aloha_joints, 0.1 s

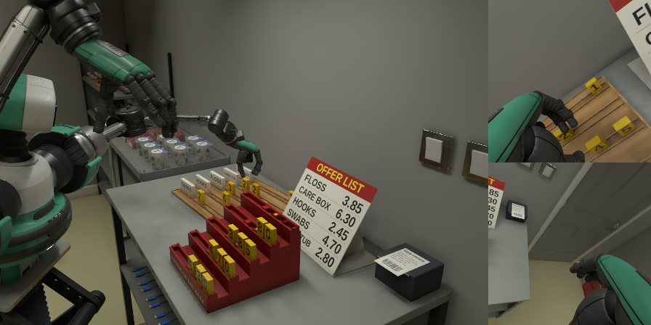R joints 137 45 -66 82 -93 115 -143, 455 -235 499, 0 0 -100, 100 0 0, 96, tips 15 -12 123, 21 106 124, 4 106 125, -13 107 122, -28 104 102. L joints 128 76 -114 95 65 -74 61, 558 477 148, 0 1 -100, -78 -63 -1, 32, tips 14 -23 124, 24 -70 125, 6 -71 125, -10 -40 66, -22 -39 59. Torso joints 216. Base. Camera 698 -833 660, -11 93 -34, 99 11 -1
[2.238, 1.318, -1.996, 1.664, 1.136, -1.291, 1.067, 0.33, 0.014, -0.023, 0.124, 0.024, -0.070, 0.125, 0.006, -0.071, 0.125, -0.010, -0.040, 0.066, -0.022, -0.039, 0.059, 2.393, 0.777, -1.153, 1.433, -1.623, 2.000, -2.497, 1.00, 0.015, -0.012, 0.123, 0.021, 0.106, 0.124, 0.004, 0.106, 0.125, -0.013, 0.107, 0.122, -0.028, 0.104, 0.102, 0.216, 0.000, 0.000, 0.000]

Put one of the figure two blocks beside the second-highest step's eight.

[2.196, 1.395, -1.984, 1.591, 1.128, -1.213, 0.961, 0.34, 0.015, -0.024, 0.124, 0.024, -0.071, 0.125, 0.006, -0.071, 0.125, -0.010, -0.040, 0.066, -0.021, -0.039, 0.059, 2.393, 0.777, -1.153, 1.433, -1.623, 2.001, -2.497, 1.00, 0.015, -0.012, 0.123, 0.021, 0.106, 0.124, 0.004, 0.106, 0.125, -0.013, 0.107, 0.122, -0.028, 0.104, 0.102, 0.216, 0.000, 0.000, 0.000]
